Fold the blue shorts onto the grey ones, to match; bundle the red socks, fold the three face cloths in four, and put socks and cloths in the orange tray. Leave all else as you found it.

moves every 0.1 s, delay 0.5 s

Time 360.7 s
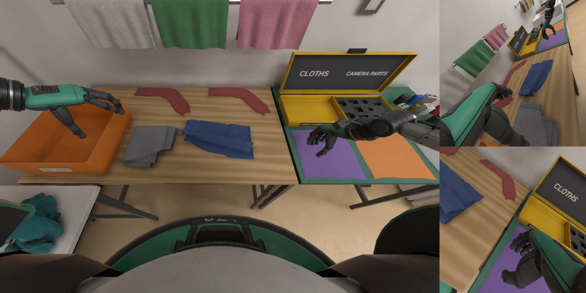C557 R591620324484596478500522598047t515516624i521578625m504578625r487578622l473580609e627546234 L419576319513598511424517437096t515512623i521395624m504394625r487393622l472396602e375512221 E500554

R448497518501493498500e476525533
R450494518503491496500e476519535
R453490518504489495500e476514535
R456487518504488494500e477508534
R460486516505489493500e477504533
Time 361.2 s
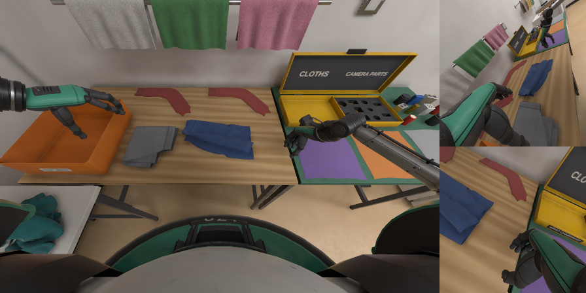C557 R567625329474593473504529596047t515516624i521578625m504578625r487578622l473580609e617567245 L419576319513598511424517437096t515512623i521395624m504394625r487393622l472396602e375512221 E500554

R464485513505490493500e479501529
R469485511505491493500e482499525
R475486509505493494500e484498522
R480488507504494495500e487497517
R485490505503496496500e490497513
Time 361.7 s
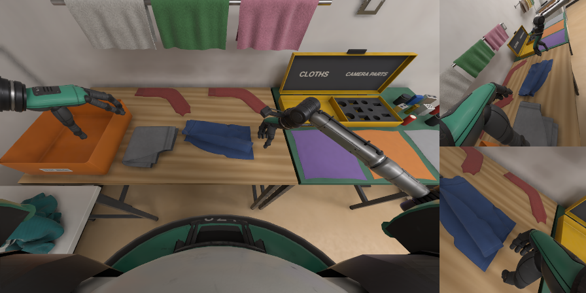C557 R542621339487596474488524596047t515516624i521578625m504578625r487578622l473580609e605574263 L419576319513598511424517437096t515512623i521395624m504394625r487393622l472396602e375512221 E500554

R490493504503497497500e493497509
R495497502
hold
hold
hold
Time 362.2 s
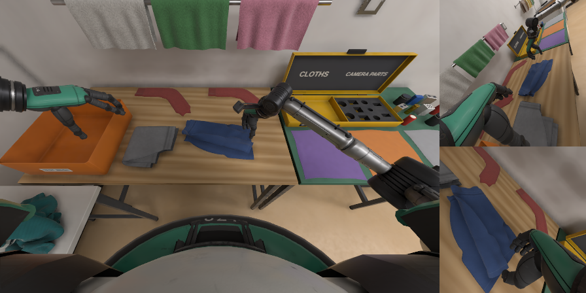C557 R529614344502598481477519596047t515516624i521578625m504578625r487578622l473580609e597572274 L419576319513598511424517437096t515512623i521395624m504394625r487393622l472396602e375512221 E500554

hold
hold
R501500499
hold
hold
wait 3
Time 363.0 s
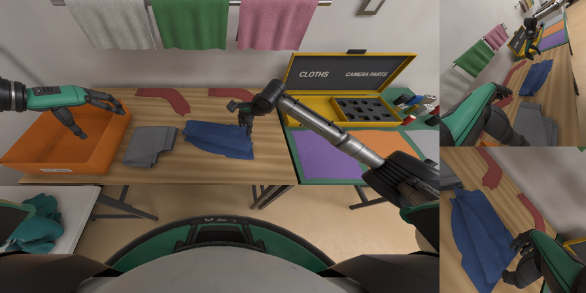C557 R527613345504599483476517596047t515516624i521578625m504578625r487578622l473580609e596572275 L419576319513598511424517437096t515512623i521395624m504394625r487393622l472396602e375512221 E500554

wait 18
Rt500495500i500505500m500505500r500505500l500503500 L507503505499499501500
Rt500489500i500511500m500510500r500511500l500511500 L515507510499498502500
Rt500484500i500515500m500515500r500516500l500515498 L520510514498497502500
Rt500482500i500517500m500517500r500518500l500515496 L522511515498497502500
Rt500482499i500517499m500518500r500518500l500511495 L524512516498497502500
Rt500487499i500512499m500514500r500510500l500509496 L526513516498496503500
Ri500506499r500507499l499506497 L527515517498495503500
